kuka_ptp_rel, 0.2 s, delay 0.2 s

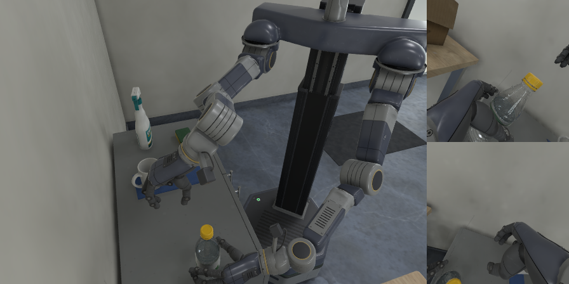R joints 2 87 -47 38 13 -106 74, 688 -185 288, 0 0 -100, 50 -87 0, 46, tips 15 16 125, 23 77 125, 6 77 125, -10 40 66, -21 39 60. L joints -3 54 -31 25 110 -42 -17, 682 -96 105, -13 -95 -29, -99 14 0, 95, tips 15 8 124, 21 -101 126, 4 -102 125, -13 -102 122, -28 -101 104. Torso joints 580. Camera 1010 103 811, -68 -37 -64, -47 88 -1

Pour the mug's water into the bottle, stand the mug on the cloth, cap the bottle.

R: PTP_REL {A1 0.04, A2 0.02, A3 0.02, A4 -0.05, A5 0.01, A6 0.07, A7 -0.05}
R: GRIP(45.8)
L: PTP_REL {A1 4.17, A2 0.27, A3 -0.80, A4 2.86, A5 -2.24, A6 -2.73, A7 3.13}
L: GRIP(94.9)
